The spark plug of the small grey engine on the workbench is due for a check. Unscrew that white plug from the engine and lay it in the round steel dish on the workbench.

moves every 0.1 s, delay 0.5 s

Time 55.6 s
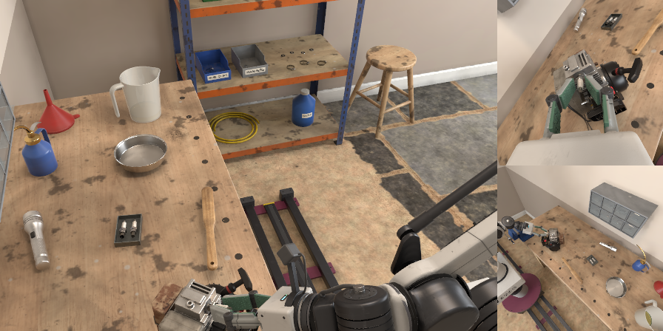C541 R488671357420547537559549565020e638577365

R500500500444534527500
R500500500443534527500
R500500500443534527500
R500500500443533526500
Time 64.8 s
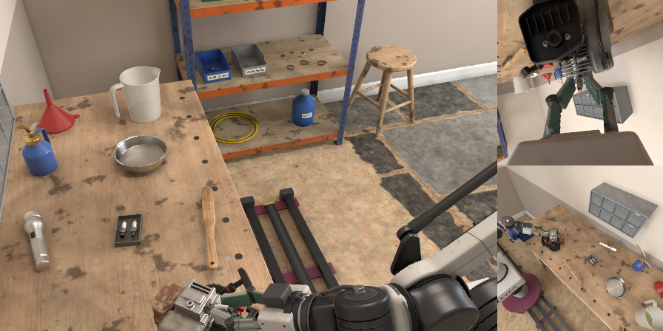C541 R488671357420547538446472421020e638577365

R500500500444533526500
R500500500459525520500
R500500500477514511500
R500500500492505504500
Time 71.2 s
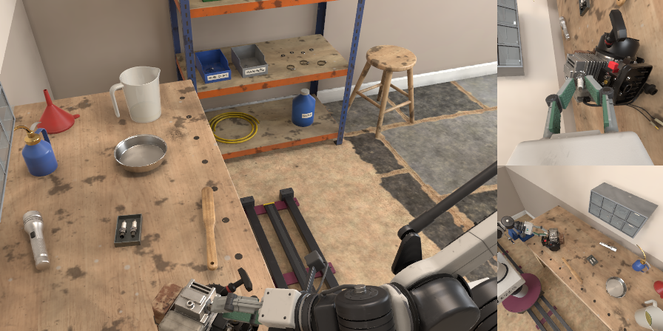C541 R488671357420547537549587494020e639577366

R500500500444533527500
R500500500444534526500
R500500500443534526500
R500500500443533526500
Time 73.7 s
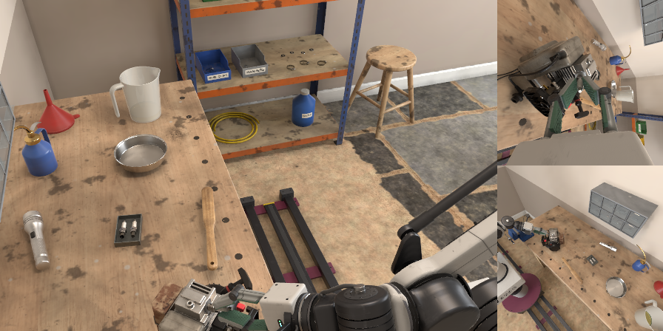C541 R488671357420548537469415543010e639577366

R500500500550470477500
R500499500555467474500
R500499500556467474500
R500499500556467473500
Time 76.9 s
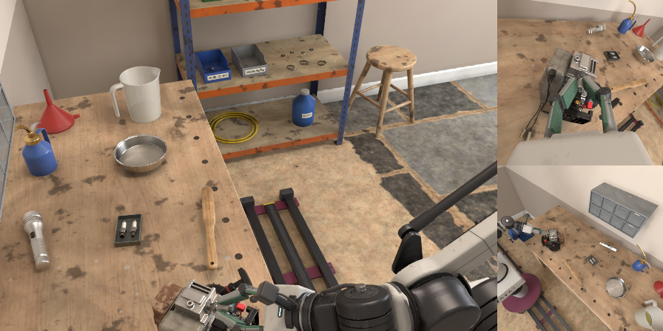C541 R489671357420548537502441581010e639578366

R501499499462522517510
R501500500448531524500
R500501501444533526500
R499501501444534527500
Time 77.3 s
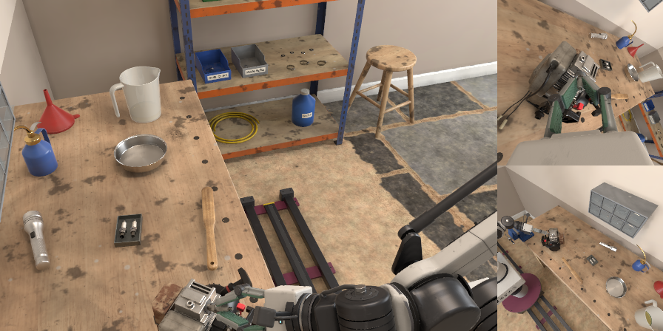C541 R489671357420547537494432573010e639577366

R499500501444534527500
R499500500444534527500
R500500500443533527500
R500500500443533527500
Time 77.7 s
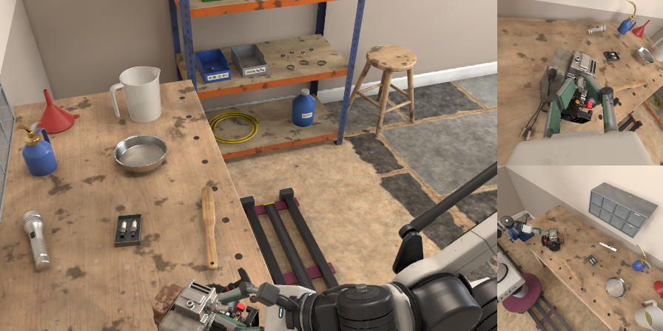C541 R489671356420548537525469592020e639578366

R500500500443533526500
R500500500444534526500
R500500500444534526500
R500500500444534527500
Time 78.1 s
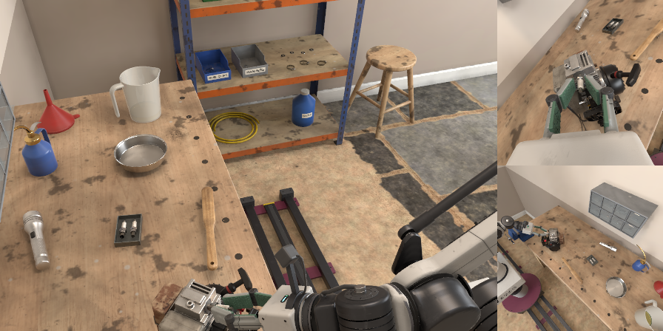C541 R489671357420547538557540571020e639577366

R500500500443533527500
R500500500443533527500
R500500500443533526500
R500500500443534526500
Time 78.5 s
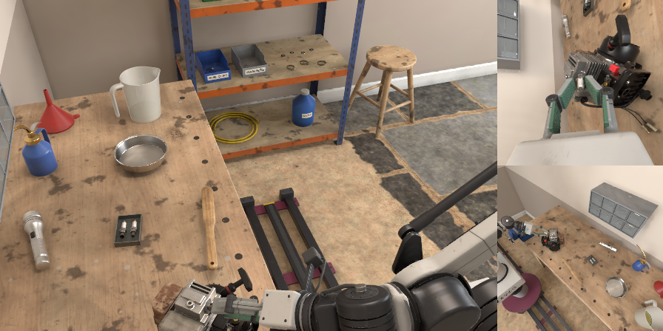C541 R489671357420547537552585504020e639577366

R500500500443534526500
R500500500444534527500
R500500500444533527500
R500500500444533527500
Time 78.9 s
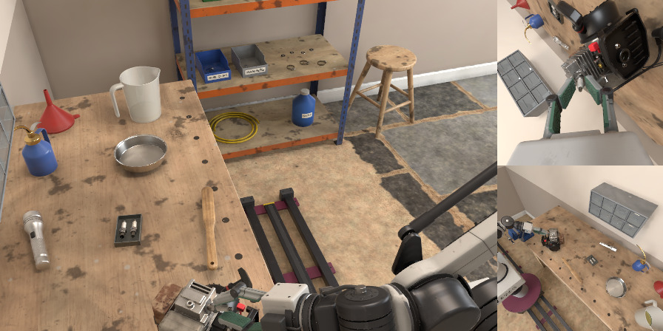C541 R489671357420547537513574434020e639577366

R500500500443533527500
R500500500443533526500
R500500500443533526500
R500500500444534526500
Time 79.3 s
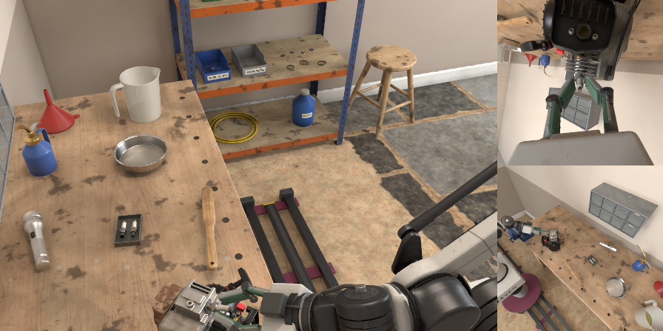C541 R489671357420547538465514408020e639577366

R500500500444534527500
R500500500444534527500
R500500500446532526500
R500500500462522518500
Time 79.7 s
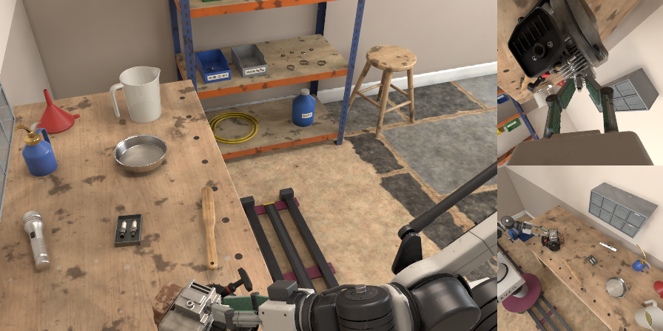C541 R489671357420547537440445442020e639577366

R500500500480512509500
hold
hold
R500500500500500500500
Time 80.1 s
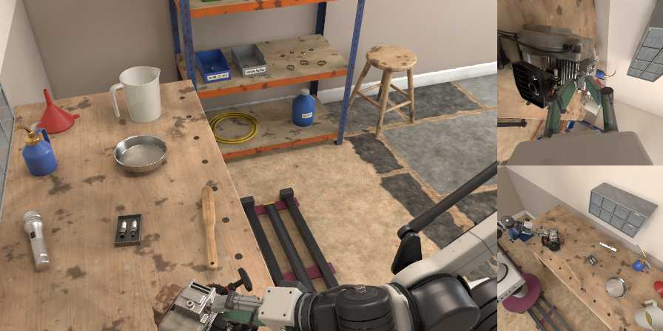C541 R489671357420547538455412514020e639577366

hold
R500500500500500500480
hold
hold
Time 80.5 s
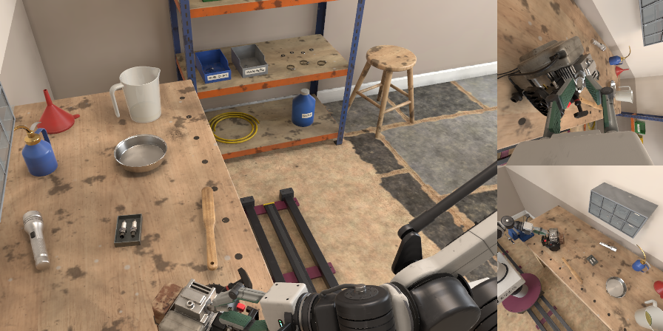C541 R489671357420548538469415542020e639577366

hold
hold
hold
R500500500510494496500
R500500500528483488500
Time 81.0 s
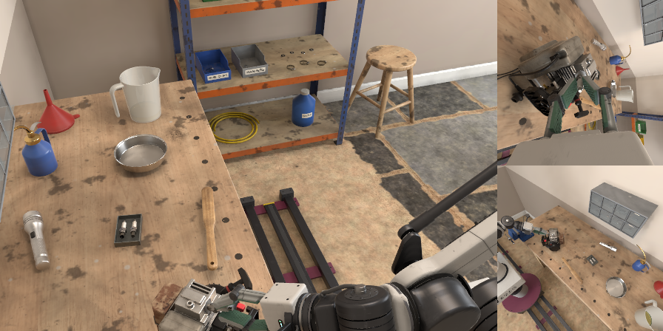C541 R489671357421548537469415543011e639577366

R500500500544474480500
R500499500553468475500
R500499500555467474500
R500499500556466473500
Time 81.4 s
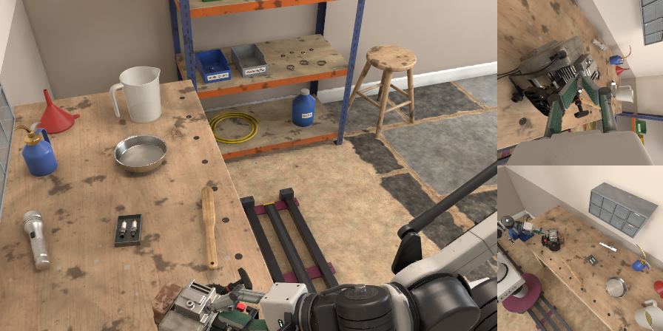C541 R489671357420548537468414540010e639577366

R500499500557467474500
R500499500557467474500
R500499500557467474500
R500499500557466473500
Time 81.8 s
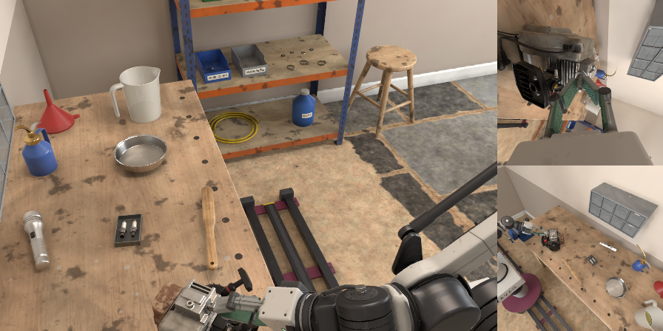C541 R489671357420548537443421477010e639577366

R500499500557466473500
R500499500556466473500
R500499500556467474500
R500499500556467474500
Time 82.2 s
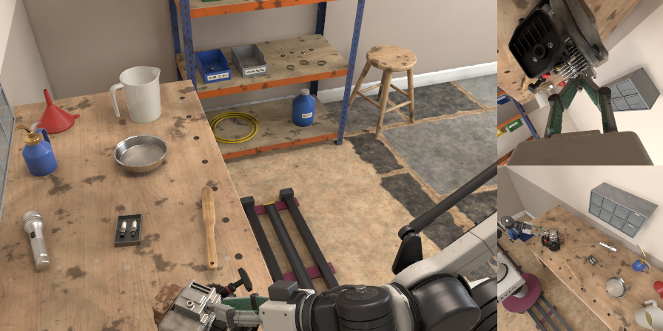C541 R489671357420547538448476418010e639577366

R500499500557466474500
R500499500557466474500
R500499500557466474500
R500499500557466474500
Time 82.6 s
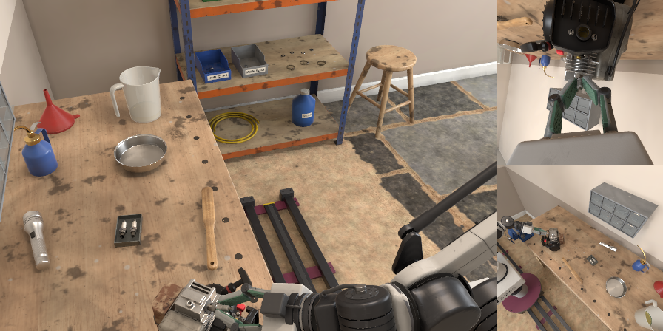C541 R489671357420548537487547413010e639578366

R500499500557467474500
R500499499557467474500
R500499499556467474500
R501499499556466473500
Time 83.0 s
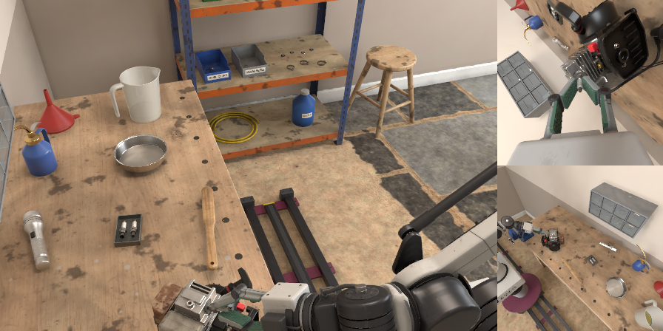C541 R489671357420547537535587465010e639578366

R501499499556466473500
R501499499557466473500
R501499499557466474500
R501499499557466474500
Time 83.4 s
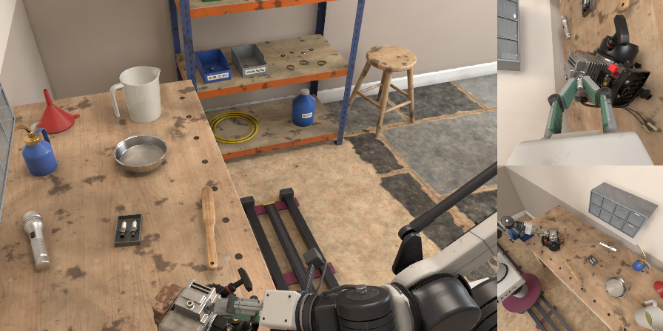C541 R489671357420547538560569540010e639577366

R501499499556466474500
R501499499556466474500
R501499499546472478500
R501499499529483486500
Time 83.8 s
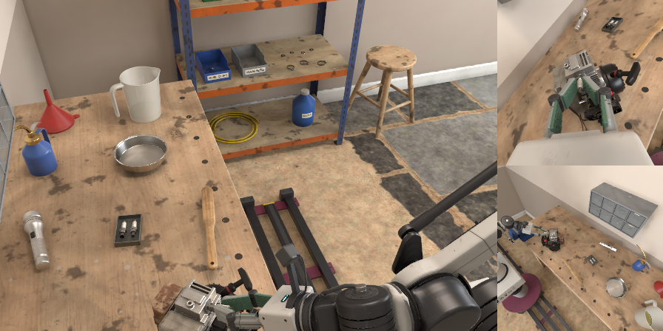C541 R489671357420548538546506589010e639578366

hold
R501499499503498499500
hold
hold
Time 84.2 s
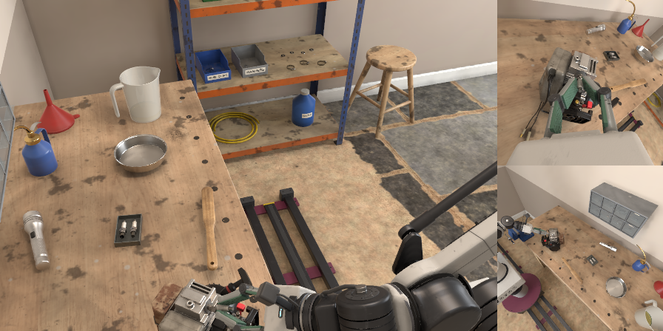C541 R489671357420547537503441581010e639578366

R501499499481511509514
R501499499463522518510
R501499500448531525500
R500500501444533527500
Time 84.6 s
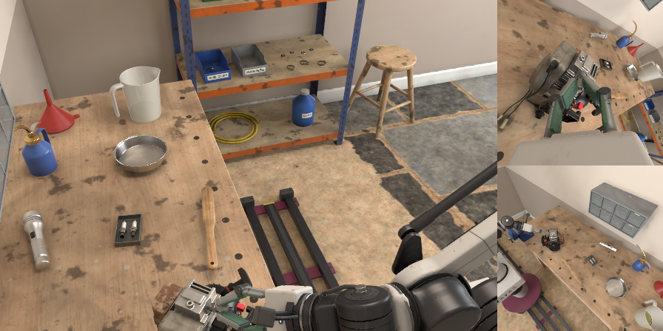C541 R489671357420548537494433574010e639578366

R499501501443533527500
R499501500443533527500
R499501500444533526500
R500500500444534526500
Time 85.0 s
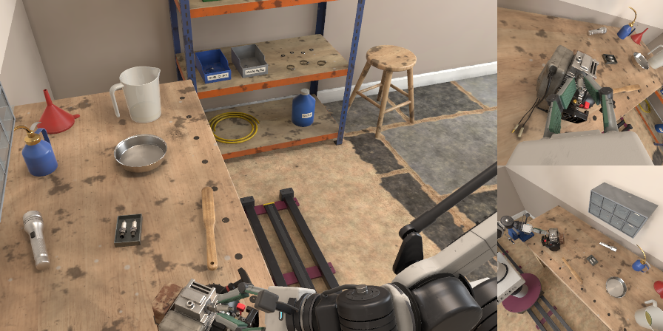C541 R489671356420547537519461590020e640578366

R500500500444534526500
R500500500443534527500
R500500500443533527500
R500500500443533527500
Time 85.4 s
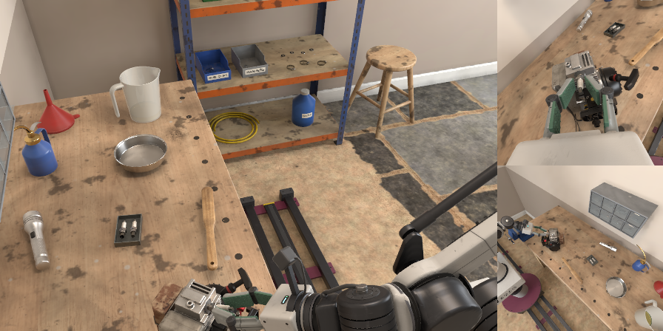C541 R489671357420547537555533577020e639578366

R500500500443533526500
R500500500443534526500
R500500500444534526500
R500500500444534526500
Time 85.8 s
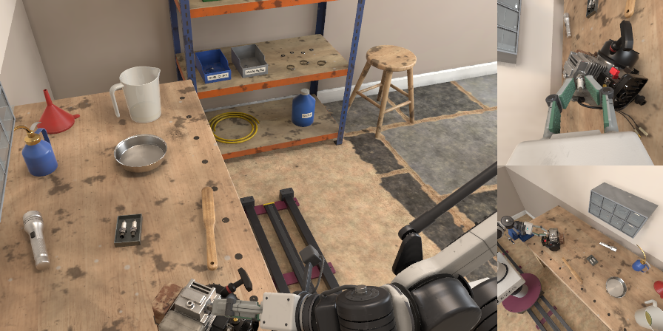C541 R489671357420547537555583513020e639577366

R500500500444533527500
R500500500443533527500
R500500500443533527500
R500500500443534526500
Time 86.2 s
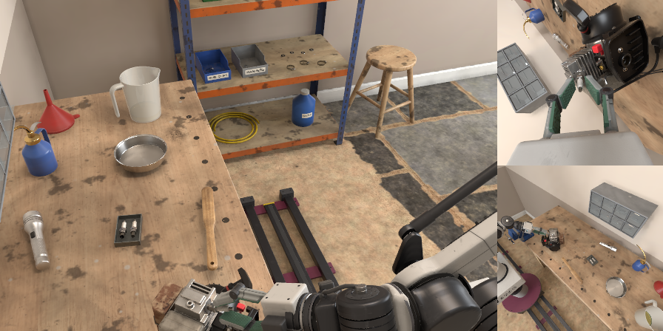C541 R489671357420547537519578441020e639578366

R500500500444534526500
R500500500444534526500
R500500500444533527500
R500500500443533527500
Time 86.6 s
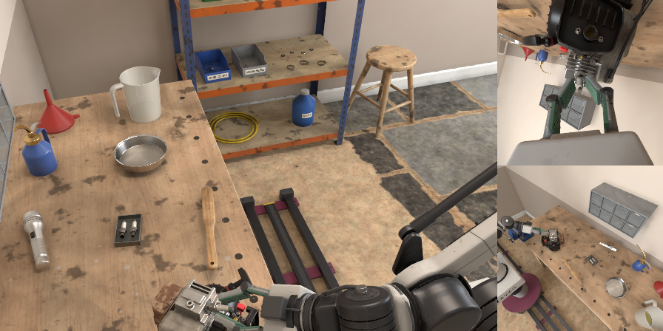C541 R489671357420547537470523407020e639578366

R500500500443533527500
R500500500443534527500
R500500500444534527500
R500500500447532525500
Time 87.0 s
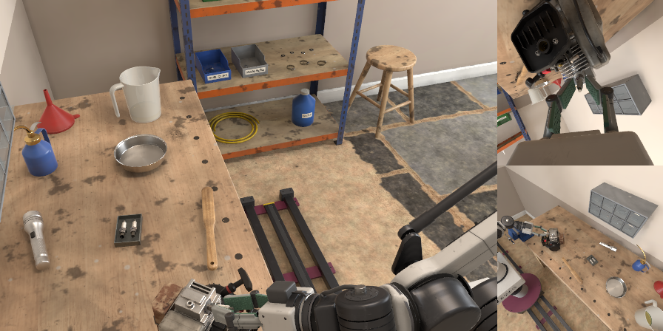C541 R489671357421548538441453435020e639577366

R500500500462522518500
hold
R500500500493504503500
hold
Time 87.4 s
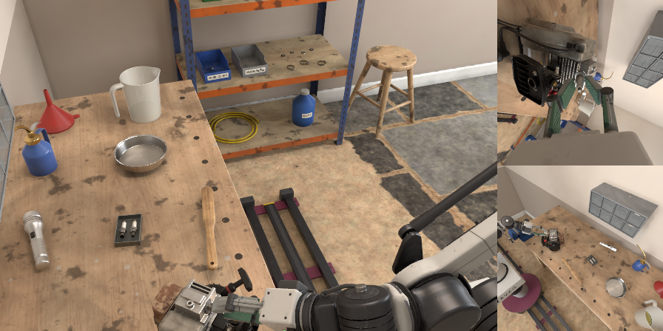C541 R489671357420547537451413505020e639577366

hold
hold
R500500500501500500480
hold
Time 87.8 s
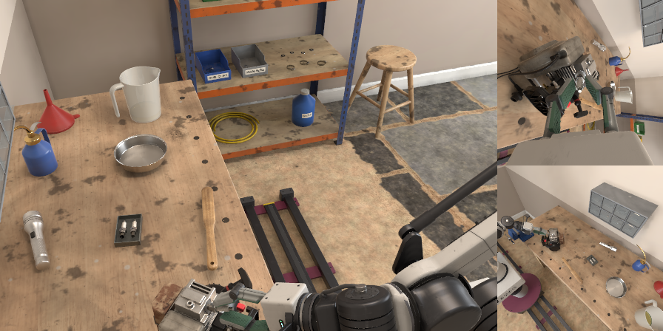C541 R489671357420547537469415542020e639578366

hold
hold
hold
hold
R500499500510494495500
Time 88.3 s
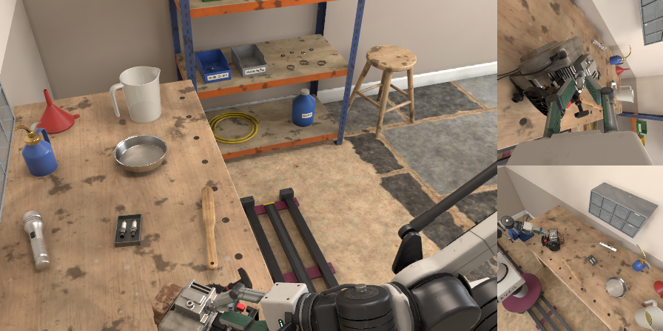C541 R489671357420547537469415543013e639577366

R500499500527483487500
R500499500544474479500
R500499500553468475500
R500499500556467474500
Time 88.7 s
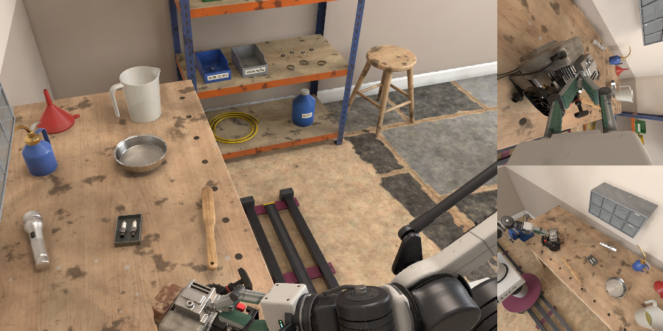C541 R489671357420547538469415542010e639577366

R500499500556466474500
R500499500556466474500
R500499500556466474500
R500499500557466474500
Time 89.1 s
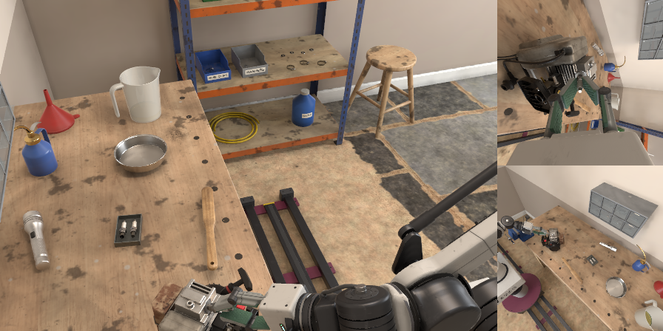C541 R489671357420548537451413506010e639577366

R500499500557467474500
R500499500557467474500
R500499500557467474500
R500499500557466474500
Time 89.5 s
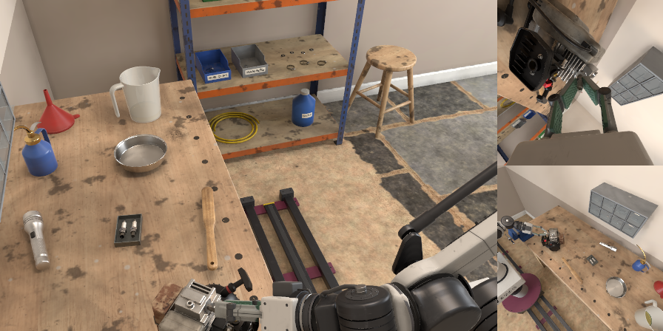C541 R489671357420548537441451436010e639578366

R500499500557466473500
R500499500556466473500
R500499500556467474500
R500499499556466474500
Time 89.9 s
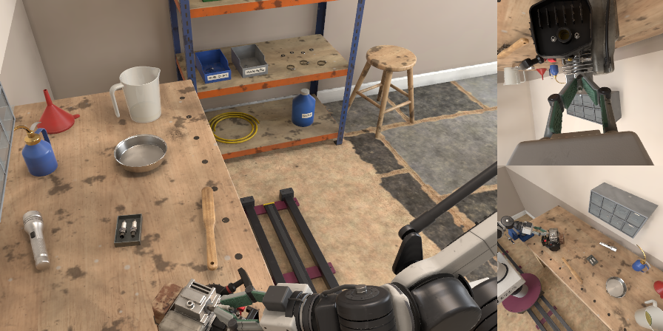C541 R489671357420547537469522407010e639578366

R500499499557466474500
R500499499557466474500
R500499499557466474500
R501499499556466474500
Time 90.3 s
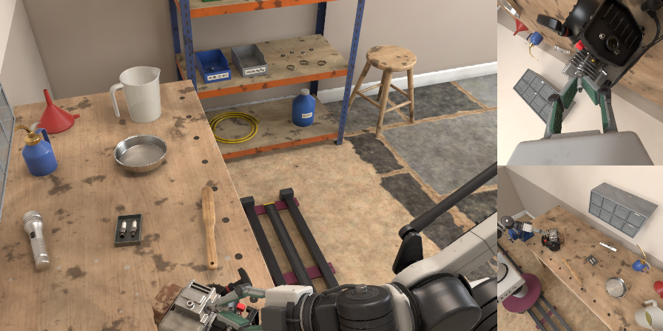C541 R489671357420548537519578440010e639578366

R501499499556466474500
R501499499556466474500
R501499499557466474500
R501499499557466474500
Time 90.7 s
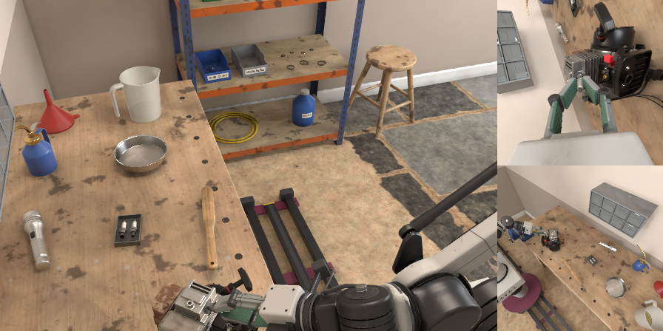C541 R489671357420548537555583512010e639578366

R502499499557466474500
R502499499556466474500
R502499499556466474500
R502499499547472478500
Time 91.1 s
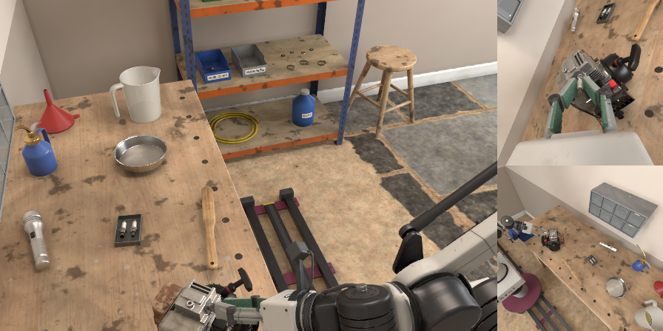C541 R489671357420548537555533576010e640578366

R502499499529483486500
hold
hold
hold
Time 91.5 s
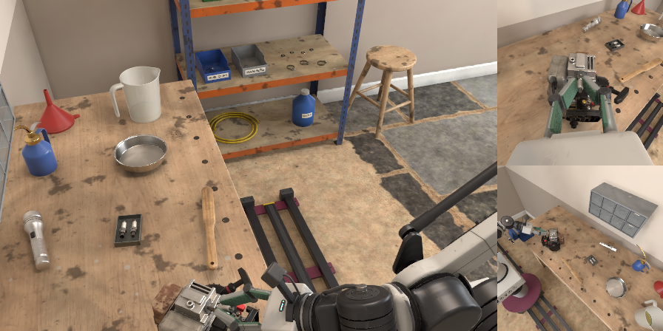C541 R489671357420547537519462590010e640578366

hold
R500500500500500500500
hold
hold
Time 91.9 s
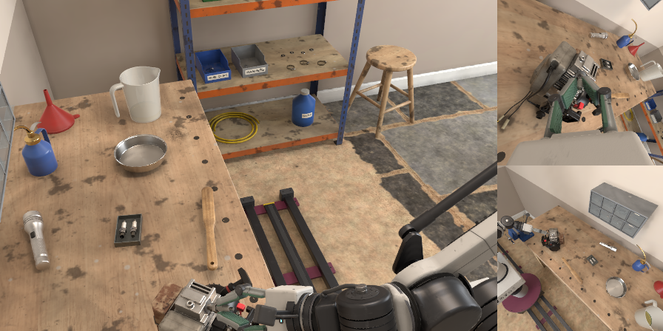C541 R489671357420548537494433574010e640578366

hold
R501499500481511509514
R501499499463522518510
R501499500448531525500
R500500500445533526500
R499500500444533526500
R500501500443534527500
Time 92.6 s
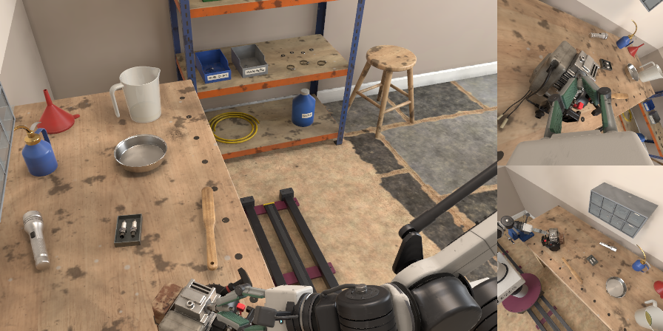C541 R489671357420548537494433574010e639578366

R499501500443534527500
R500500500443534527500
R500500500444533526500
R500500500444533526500
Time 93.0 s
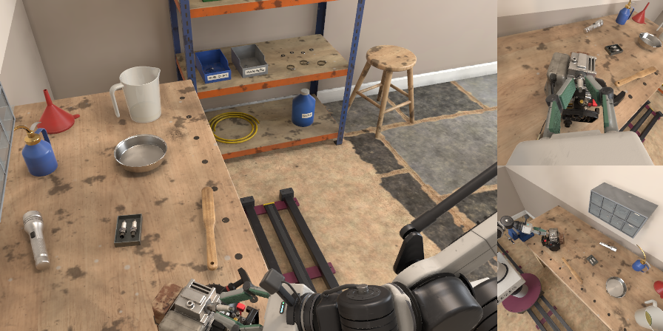C541 R489671356420547537535487593020e640578366

R500500500444534526500
R500500500443534527500
R500500500443534527500
R500500500443533527500
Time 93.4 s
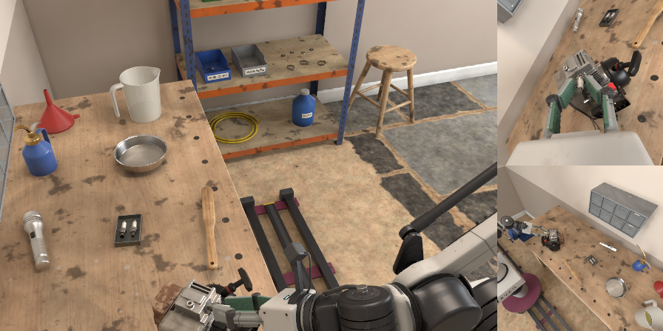C541 R489671356420547537560556557020e640578366

R500500500444533526500
R500500500444533526500
R500500500443534526500
R500500500443534527500
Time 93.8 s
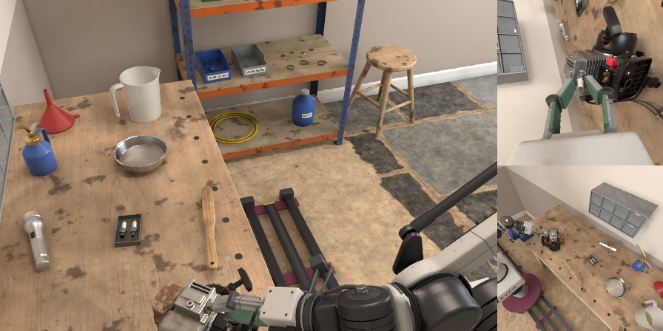C541 R489671356420547538545588484020e639578366

R500500500443534527500
R500500500444533527500
R500500500444533526500
R500500500444533526500
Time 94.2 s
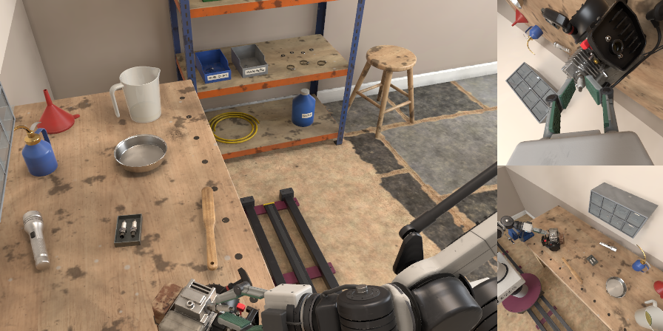C541 R489671357420547537501563422020e639578366

R500500500443534527500
R500500500443534527500
R500500500443534527500
R500500500444533527500
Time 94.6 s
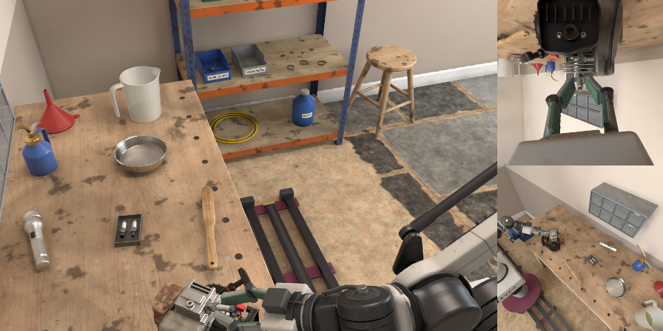C541 R489671356420547537456496411020e639578366

R500500500444533527500
R500500500447531525500
R500500500462522518500
R500500500479512509500
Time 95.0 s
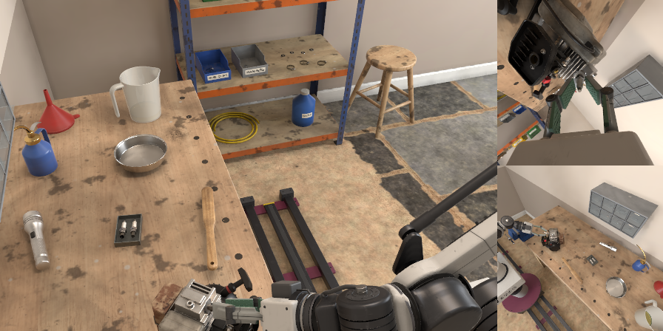C541 R489671357420547538440432458020e639578366

R500500500493504503500
hold
hold
hold
